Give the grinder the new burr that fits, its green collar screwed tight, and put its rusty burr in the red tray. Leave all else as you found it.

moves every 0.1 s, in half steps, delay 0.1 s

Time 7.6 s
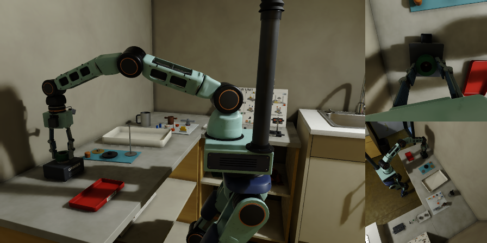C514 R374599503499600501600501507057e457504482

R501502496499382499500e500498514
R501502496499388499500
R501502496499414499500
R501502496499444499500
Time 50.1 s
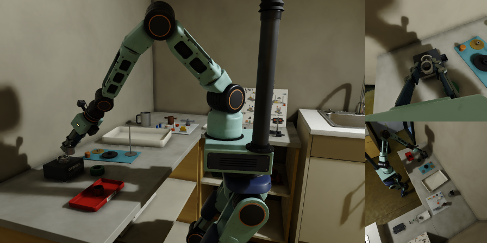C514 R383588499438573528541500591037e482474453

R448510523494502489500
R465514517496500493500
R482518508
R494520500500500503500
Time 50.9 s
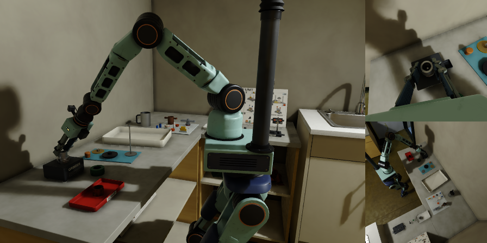C514 R375594502437572529543501590037e475481455

R503518497504498507500
R501516496
R500508497
R500504497
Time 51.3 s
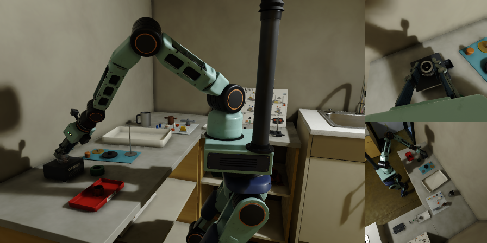C514 R375597502435569531542500591037e474485449

hold
hold
R500502497500500500521
hold
hold
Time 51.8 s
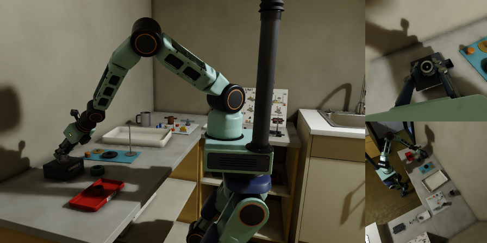C514 R375597501434569531542500591047e474486449

R500500503
hold
hold
R500494500
R501486501
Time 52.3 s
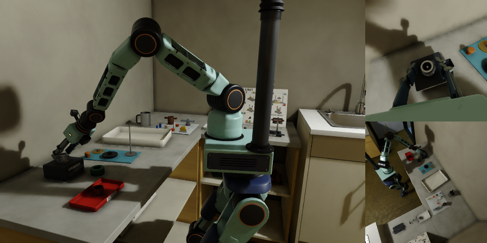C514 R375597502435569530542500591058e474485449

R511476502496500493528
R531466505488502486500
R558464508481506477500
R585478508473510464500e546418639
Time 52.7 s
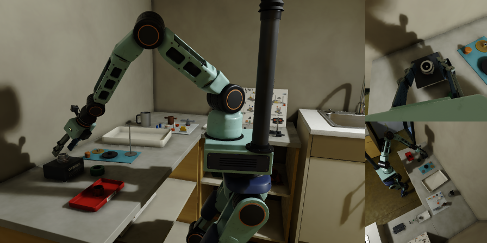C514 R380591503440575527544502590076e479473463

R594494511470512456500e537442642
R597516511467512450500e520476622
R584542507469512449500e489510594
R567568502471514449500e456544571
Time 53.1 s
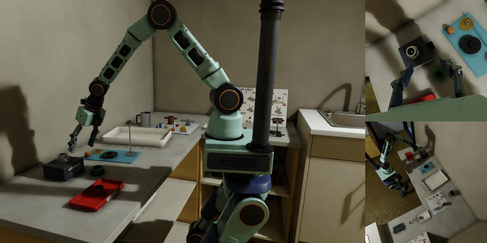C514 R400592505469594514553505585086e483467487

R545574501479512455500
R530558500485510467500
R516532501492506482500
R508514500496502493500
